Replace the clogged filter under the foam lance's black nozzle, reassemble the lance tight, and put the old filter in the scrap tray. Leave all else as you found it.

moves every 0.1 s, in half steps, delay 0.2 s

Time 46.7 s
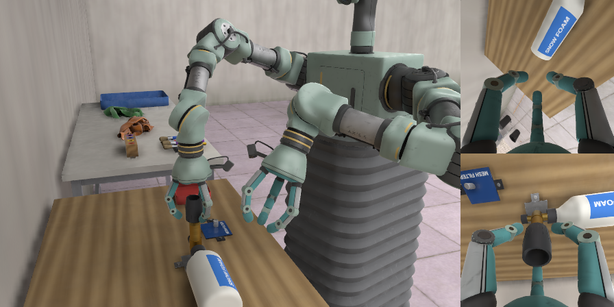C517 R477607477500600500465500406053t500466646i529517646m469518646e494506533 L514587427458586473515536592036t500526647i522487647m478487647e598549407

Rt500503501i497498501m503498501
Rt500504500i497498500m504498500
Rt500505500i496498500m505497500
Rt500505500i496497500m505497500
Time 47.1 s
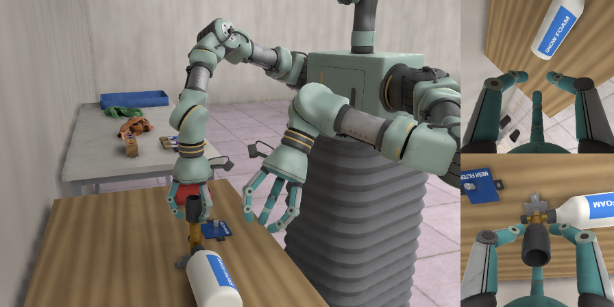C517 R477607477500600500465500406045t500470647i526515647m473516647e494506533 L515587427458586473515536592036t500526647i522487647m478487647e598549407

Rt500500499i496497500m504497500
Rt500499500i500499500m505497500
Rt500512496i488493494m513492494
Rt500527488i471484482m529484482
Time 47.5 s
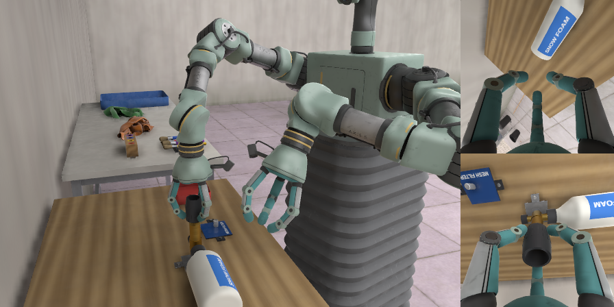C517 R477607477500600500465500406037t500472647i523513647m478513647e494507533 L515587427458586473515536592036t500526647i522487647m478487647e598549407

R502498504500498500500t500534482i463479473m537479472
R502496504500468500500t500528485i468482479m531482478e488516508
R504494502500422500500t500528485i468481478m531481478e467536523
R502494502500384500500t500528485i468480478m533480477e451556539
R502492502498366500500t500529484i467479476m535480475e449562543
